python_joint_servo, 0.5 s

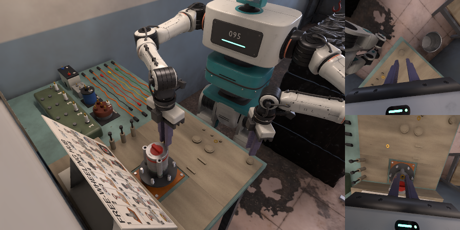R joints 87 5 -82 65 84 -95 65, 531 -3 987, 0 0 -100, 10 100 0, 17. L joints 74 64 -92 139 73 -85 31, 288 227 897, 0 0 -100, 71 70 0, 26. Torso joints 409. Base. Camera 919 358 1602, -56 -47 -68, -65 76 1
right.servo_j([1.521, 0.093, -1.440, 1.131, 1.473, -1.662, 1.130])
right.gripper.move(0.017)
left.servo_j([1.291, 1.116, -1.605, 2.425, 1.277, -1.482, 0.533])
left.gripper.move(0.026)
torso.move(0.409)
base.move(0.000, 0.000, 0.000)

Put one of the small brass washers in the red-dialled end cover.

right.servo_j([1.505, 0.094, -1.446, 1.133, 1.461, -1.647, 1.131])
right.gripper.move(0.012)
